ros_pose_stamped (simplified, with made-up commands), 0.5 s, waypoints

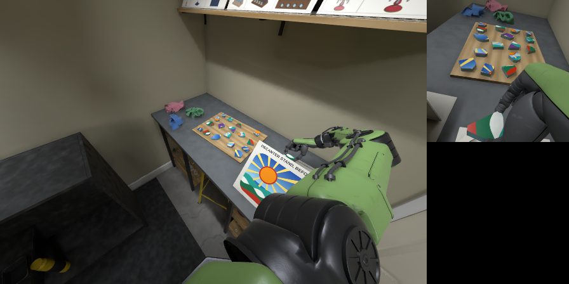R 217 -676 135, 5 39 -92, 99 -13 0, 23, tips 14 19 124, 15 71 125, 6 45 63, -10 43 56. Base. Head -40 45. Camera 111 -57 721, 54 -45 -71, -64 -77 0
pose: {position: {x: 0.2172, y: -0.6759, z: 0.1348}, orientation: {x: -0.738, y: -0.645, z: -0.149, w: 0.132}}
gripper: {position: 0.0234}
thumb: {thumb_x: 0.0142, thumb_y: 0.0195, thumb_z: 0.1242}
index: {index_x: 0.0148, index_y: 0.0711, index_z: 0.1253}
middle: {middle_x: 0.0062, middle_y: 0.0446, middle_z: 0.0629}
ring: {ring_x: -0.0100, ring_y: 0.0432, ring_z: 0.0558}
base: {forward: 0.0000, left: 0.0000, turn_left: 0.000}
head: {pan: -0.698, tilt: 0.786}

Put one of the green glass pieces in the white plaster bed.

pose: {position: {x: 0.2180, y: -0.6760, z: 0.1347}, orientation: {x: -0.738, y: -0.645, z: -0.148, w: 0.132}}
gripper: {position: 0.0082}
thumb: {thumb_x: 0.0149, thumb_y: 0.0314, thumb_z: 0.1222}
index: {index_x: 0.0163, index_y: 0.0591, index_z: 0.1226}
ring: {ring_x: -0.0100, ring_y: 0.0428, ring_z: 0.0558}
base: {forward: -0.1017, left: -0.0001, turn_left: 0.000}
head: {pan: -0.695, tilt: 0.786}
